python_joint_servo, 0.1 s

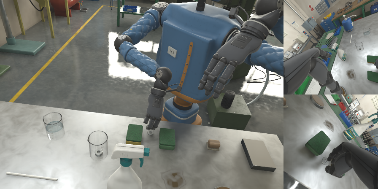R joints 78 -6 -93 86 -137 76 -132, 443 155 43, 6 -23 -97, 71 70 -12, 15, tips 17 31 123, 25 63 125, 6 63 125, -13 40 66. L joints 111 73 -64 110 86 -98 36, 455 388 399, 0 0 -100, -100 0 0, 96, tips 17 13 122, 29 -106 123, 6 -107 125, -18 -107 121. Torso joints 370. Camera 954 616 698, -55 -59 -59, -76 64 8
right.servo_j([1.358, -0.111, -1.625, 1.501, -2.391, 1.321, -2.296])
right.gripper.move(0.015)
right.move_thumb(0.017, 0.031, 0.123)
right.move_index(0.025, 0.063, 0.125)
right.move_middle(0.006, 0.063, 0.125)
right.move_ring(-0.013, 0.040, 0.066)
left.servo_j([1.937, 1.269, -1.118, 1.918, 1.506, -1.705, 0.621])
left.gripper.move(0.096)
left.move_thumb(0.017, 0.013, 0.122)
left.move_index(0.029, -0.106, 0.123)
left.move_middle(0.006, -0.107, 0.125)
left.move_ring(-0.018, -0.107, 0.121)
torso.move(0.370)

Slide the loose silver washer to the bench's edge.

right.servo_j([1.355, -0.108, -1.630, 1.509, -2.396, 1.322, -2.290])
right.gripper.move(0.016)
right.move_thumb(0.017, 0.031, 0.124)
right.move_ring(-0.013, 0.040, 0.067)
